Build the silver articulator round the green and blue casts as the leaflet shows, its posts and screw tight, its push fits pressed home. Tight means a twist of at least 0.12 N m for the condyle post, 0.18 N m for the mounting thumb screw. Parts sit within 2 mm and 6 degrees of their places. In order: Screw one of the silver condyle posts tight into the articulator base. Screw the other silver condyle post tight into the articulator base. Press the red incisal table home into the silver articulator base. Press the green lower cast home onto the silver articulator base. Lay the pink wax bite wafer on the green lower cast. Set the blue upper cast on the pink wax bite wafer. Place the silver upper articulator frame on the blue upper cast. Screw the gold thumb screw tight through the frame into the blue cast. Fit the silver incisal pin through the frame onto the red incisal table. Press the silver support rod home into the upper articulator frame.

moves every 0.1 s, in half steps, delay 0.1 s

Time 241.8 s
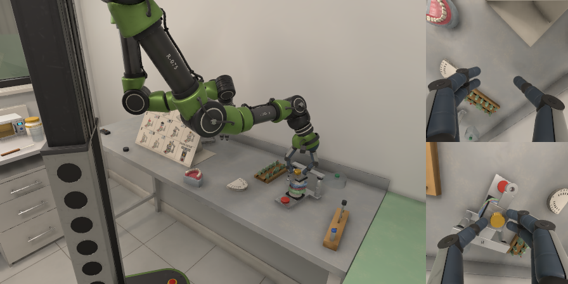C524 R581631471491600501402491520031t500476645i512524647m488523647e495566429 L517623535500600500510500599056t500537646i512464646m488464647e429578513

R500502500502448498500
hold
hold
hold
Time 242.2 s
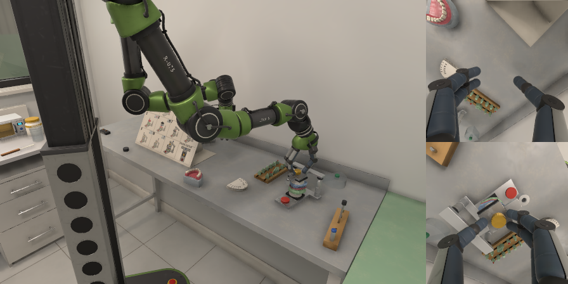C524 R582631471492600498402492481031t500476645i512524647m488523647e493568426 L517623535500600500510500599056t500537646i512464646m488464647e429578513

hold
R498498498500502500500t500504500i500494499m500495500
R498498498500504500500
R498498498500506500500t500504500i500494500m500495500
Rt500504500i500495500m500495500
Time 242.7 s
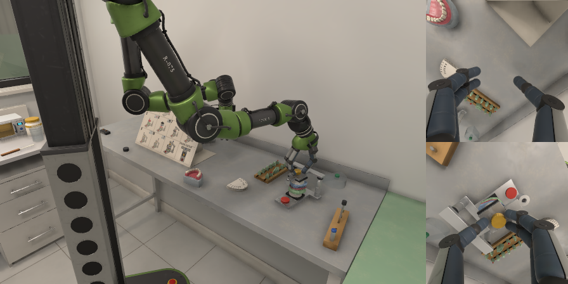C524 R581631471492600498402492482025t500478645i512520647m488520647e493568426 L517623535500600500510500599056t500537646i512464646m488464647e429578513

R498498500500506500500t500504500i500495500m500495500
R500498500500510500500t500504500i500500499m500499500
R500498498500528500500t500502499i500498499m500498499
R500498498500550500500t500505498i500495498m500495498
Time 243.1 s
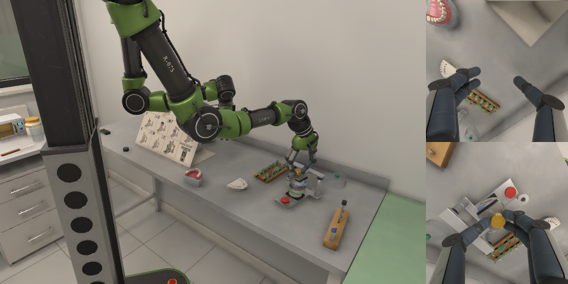C524 R581631471492600499401492486019t500481646i512517647m488518647e493567427 L516623535500600500510500599056t500537646i512464646m488464647e429578513

R498498496500584500500t500508497i500491498m500491497
R496498497500612500500t500508497
R498498496500632498500t500508497i500492498m500491497
R498498496498638498500t500509497
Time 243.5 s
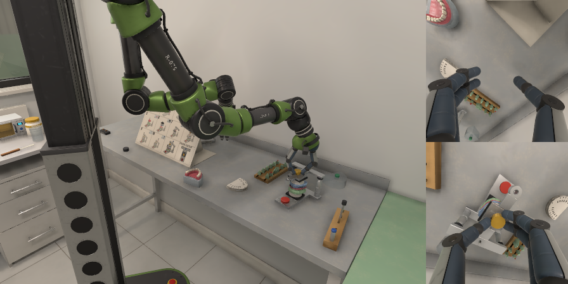C524 R581631470492600503405491529017t500482645i512516646m488517647e495566429 L517623535500600500510500599056t500537646i512464646m488464647e429578513

R498498496498640500500
R496498497498638500500
R496498498498638500500
R496498498498638500500
